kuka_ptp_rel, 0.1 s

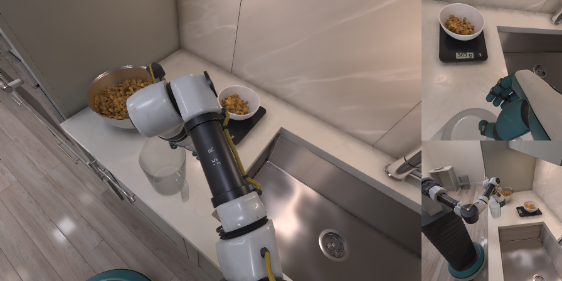R joints 12 70 106 -129 96 -84, 418 -424 1082, 20 31 -93, 20 -94 -27, 32, tips 15 23 125, 21 70 125, 4 70 125, -12 71 122, -28 74 109. Torso joints 442. Camera 91 -436 1550, 58 -10 -81, -12 -99 4

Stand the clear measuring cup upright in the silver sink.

PTP_REL {A1 -1.28, A2 -0.75, A3 -0.29, A4 -1.04, A5 -1.21, A6 0.04}
GRIP(23.3)
SET_thumb({thumb_x 0.5, thumb_y 6.3, thumb_z -2.0})
SET_index({index_x 0.0, index_y -3.0, index_z -1.0})
SET_middle({middle_x 0.0, middle_y -2.3, middle_z -0.4})
